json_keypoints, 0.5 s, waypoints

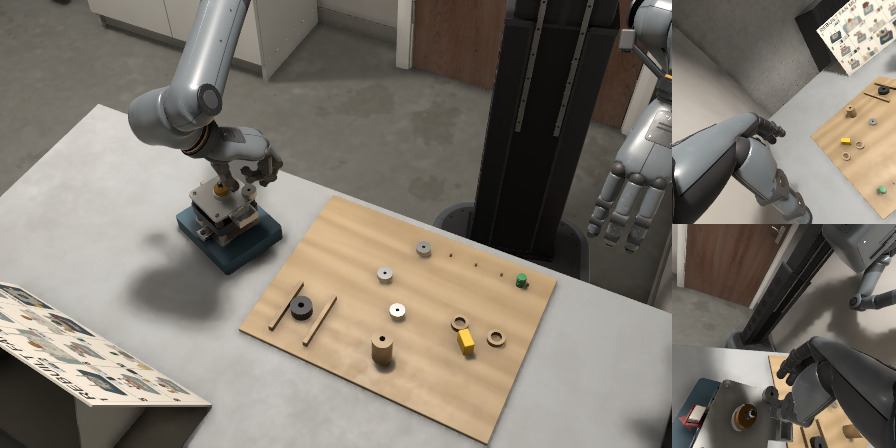R 418 -479 141, -1 2 -100, -58 81 2, 30, tips 17 22 123, 26 69 125, 6 69 124, -13 40 66. L 522 61 316, 0 0 -100, -93 36 0, 96, tips 17 13 122, 29 -106 123, 6 -107 125, -18 -107 121. Base. Camera 1204 -129 1038, -62 -16 -77, -22 98 -3
{"right": {"points": [419.6, -481.0, 261.1, 432.9, -499.4, 140.6, 403.8, -458.4, 141.6], "thumb": [16.8, 22.3, 123.3], "index": [25.5, 69.0, 124.7], "middle": [5.6, 69.0, 124.3], "ring": [-13.1, 40.5, 66.5]}, "left": {"points": [521.6, 61.1, 436.2, 467.8, 82.2, 316.1, 575.8, 39.8, 316.3], "thumb": [16.9, 12.6, 122.0], "index": [29.1, -106.0, 123.5], "middle": [5.6, -106.9, 124.6], "ring": [-18.0, -107.0, 121.0]}, "base": [0.0, 0.0, 0.000]}

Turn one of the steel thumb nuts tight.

{"right": {"points": [417.9, -481.5, 238.4, 431.7, -500.6, 118.3, 403.9, -461.6, 118.5], "thumb": [17.1, 24.8, 123.2], "index": [25.5, 69.0, 124.2], "middle": [5.6, 68.8, 124.3], "ring": [-13.1, 39.5, 66.5]}, "left": {"points": [521.7, 61.1, 436.1, 467.9, 82.0, 316.0, 576.0, 39.8, 316.2]}}
